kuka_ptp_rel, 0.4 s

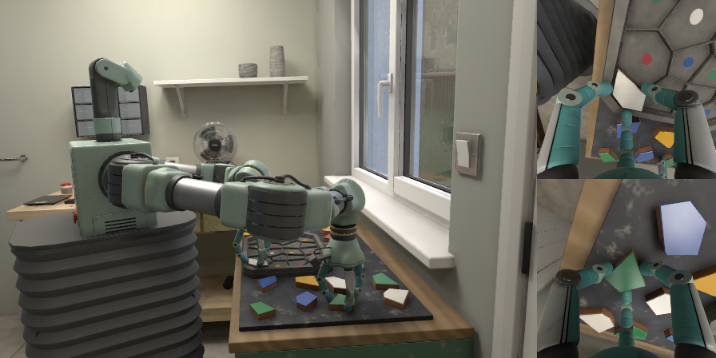R joints 84 67 -92 102 -125 99 118, 457 -410 31, 0 0 -100, 39 92 0, 44, tips 0 -31 147, 25 15 147, -26 15 146. L joints 78 -5 -84 98 -144 123 79, 373 -124 55, 0 0 -100, 94 35 0, 48, tips 0 33 147, 28 -15 146, -28 -16 146. Torso joints 332. Base. Camera -81 -1079 456, 46 87 -16, 88 -47 -4

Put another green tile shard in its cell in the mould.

R: PTP_REL {A1 0.52, A2 0.14, A3 0.04, A4 0.30, A5 -0.01, A6 0.64, A7 -0.16}
R: GRIP(27.2)
R: SET_thumb({thumb_x 0.0, thumb_y 5.8, thumb_z -2.4})
R: SET_index({index_x -5.7, index_y -3.7, index_z -2.7})
R: SET_middle({middle_x 6.0, middle_y -2.0, middle_z -2.2})
L: PTP_REL {A1 0.51, A2 0.14, A3 0.32, A4 0.29, A5 0.36, A6 0.36, A7 -0.05}
L: GRIP(64.2)
L: SET_thumb({thumb_x 0.0, thumb_y 8.9, thumb_z 0.0})
L: SET_index({index_x 8.7, index_y -6.7, index_z 0.1})
L: SET_middle({middle_x -8.7, middle_y -5.7, middle_z 0.2})
